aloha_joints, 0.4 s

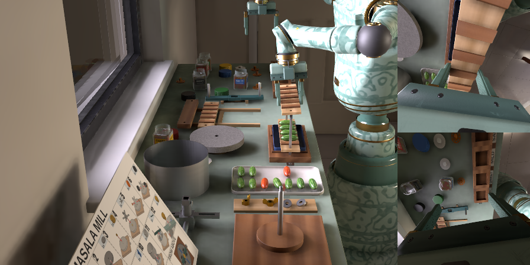R joints 97 68 -77 123 140 -125 10, 397 -300 250, 0 1 -100, -100 1 0, 110. L joints 102 67 -99 121 124 -114 -7, 398 334 172, -5 14 -99, -99 14 7, 58. Torso joints 319. Base. Camera 729 1930 774, -2 -92 -40, -100 4 -4
[1.785, 1.178, -1.731, 2.115, 2.165, -1.984, -0.125, 0.52, 1.691, 1.181, -1.338, 2.145, 2.450, -2.176, 0.176, 1.00, 0.319, 0.000, 0.000, 0.000]

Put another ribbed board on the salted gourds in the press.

[1.764, 1.175, -1.731, 2.108, 2.138, -1.963, -0.136, 0.43, 1.690, 1.181, -1.338, 2.145, 2.450, -2.176, 0.176, 1.00, 0.319, 0.000, 0.000, 0.000]
